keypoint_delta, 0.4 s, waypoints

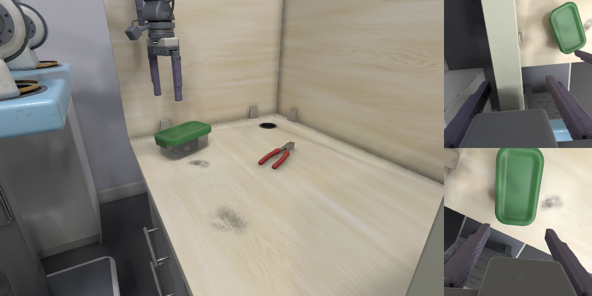R -148 155 703, -1 100 1, 74 1 -67, 80. L -251 -24 889, 0 100 0, 43 0 -90, 80. Camera 340, -1 41 91, 100 2 0

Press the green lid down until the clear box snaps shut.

R496497495501501498500501498 L500500500
